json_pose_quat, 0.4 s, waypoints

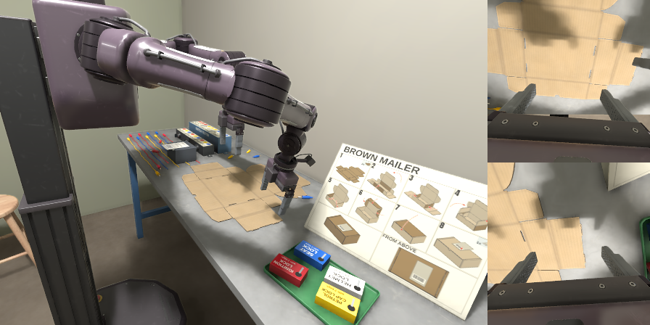R 486 -262 892, -5 20 -98, -9 -98 -19, 110. L 442 -39 1001, 0 0 -100, 0 -100 0, 110. Base. Camera 25 -813 1303, 49 79 -38, 86 -50 7
{"right": {"position": [0.486, -0.262, 0.892], "rotation": [0.099, -0.994, 0.043, 0.028], "gripper": 0.110}, "left": {"position": [0.442, -0.039, 1.001], "rotation": [0.001, -1.000, 0.000, 0.001], "gripper": 0.110}, "base": [0.000, 0.000, 0.000]}

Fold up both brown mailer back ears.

{"right": {"position": [0.519, -0.255, 0.917], "rotation": [0.021, -1.000, 0.003, 0.003]}, "left": {"rotation": [0.000, -1.000, 0.000, 0.001]}}
